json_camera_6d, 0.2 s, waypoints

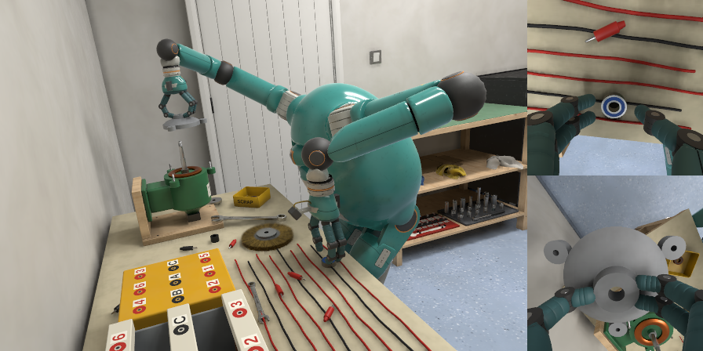R -301 -207 1380, 12 95 30, 97 -4 -24, 38, tips 0 -28 130, 12 28 131, -12 27 131. L 145 176 894, 12 95 29, -36 -23 91, 46, tips 0 32 145, 12 -31 146, -12 -31 147. Base. Camera 1282, -12 -95 -29
{"right": {"position": [-0.301, -0.207, 1.380], "rotation": [0.218, -0.322, 0.921, 0.969, -0.040, -0.244], "gripper": 0.038, "thumb": [0.000, -0.028, 0.130], "index": [0.012, 0.028, 0.131], "middle": [-0.012, 0.027, 0.131]}, "left": {"position": [0.145, 0.176, 0.894], "rotation": [-0.926, 0.211, -0.311, -0.357, -0.231, 0.905], "gripper": 0.046, "thumb": [0.000, 0.032, 0.145], "index": [0.012, -0.031, 0.146], "middle": [-0.012, -0.031, 0.147]}, "base": [0.000, 0.000, 0.000]}

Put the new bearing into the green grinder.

{"right": {"position": [-0.301, -0.208, 1.380], "rotation": [0.218, -0.323, 0.921, 0.969, -0.040, -0.244], "gripper": 0.024, "thumb": [0.000, -0.011, 0.120], "index": [0.012, 0.012, 0.125], "middle": [-0.012, 0.013, 0.125]}, "left": {"position": [0.150, 0.191, 0.901], "rotation": [-0.927, 0.212, -0.311, -0.355, -0.223, 0.908], "gripper": 0.046, "thumb": [0.000, 0.032, 0.145], "index": [0.012, -0.031, 0.146], "middle": [-0.012, -0.031, 0.147]}, "base": [0.000, 0.000, 0.000]}
